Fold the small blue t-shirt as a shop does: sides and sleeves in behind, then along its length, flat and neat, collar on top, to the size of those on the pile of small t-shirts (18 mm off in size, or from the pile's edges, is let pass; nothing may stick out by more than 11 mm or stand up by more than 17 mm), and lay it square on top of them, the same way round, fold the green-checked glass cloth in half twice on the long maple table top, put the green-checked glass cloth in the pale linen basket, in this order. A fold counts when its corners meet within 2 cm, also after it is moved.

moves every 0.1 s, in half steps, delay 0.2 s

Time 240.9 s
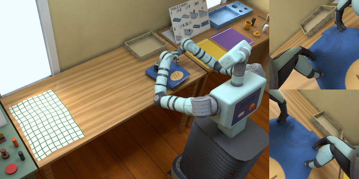C546 R591849655504597476436520574047t512509605i517569605m503568605e669833628 L565850629523597492563479426046t512490605i518431605m503431605e559833547

R500510497 L501510499
R501506499
hold
hold
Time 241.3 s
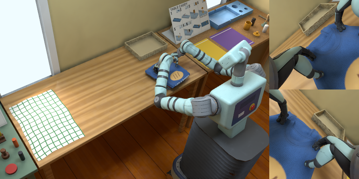C546 R591853654504597476436520574046t512509605i517569605m503568605e670835627 L565853629522597492563479426046t512490605i518432605m503432605e559835546

Ri501500500m500501500
hold
Rm500502501 Lm500498501
R500500500 L500502500
R497500503 L497502503
R496500504 L497500503m501498501
R496500504m500503501 L494500503m501496501
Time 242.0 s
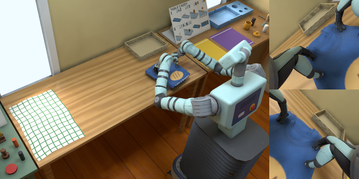C546 R591853654504597477436520574046t512509605i518568605m504568605e670835627 L565853629522597492564480426045t512490605i518432605m503432605e559835546

R496500504m500504501 L494500503
R496500504i499501501m500505501 L496500504
R494498503 L496500504m500494501
R494500503m500506501 L496500504m499493501
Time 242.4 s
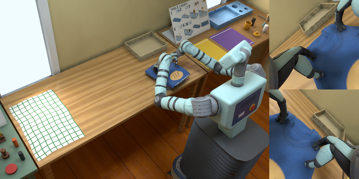C546 R590853655504597477436520574045t512509605i518568605m504566605e669834627 L564853630522597492563479426045t512490605i518432605m504434605e559834547

R494500505i500502500 L494500503
R494500505m499506501 L494500503i501499500m499492502
R496500504 L493500504m499492502
R496500504 L493500504m499491502
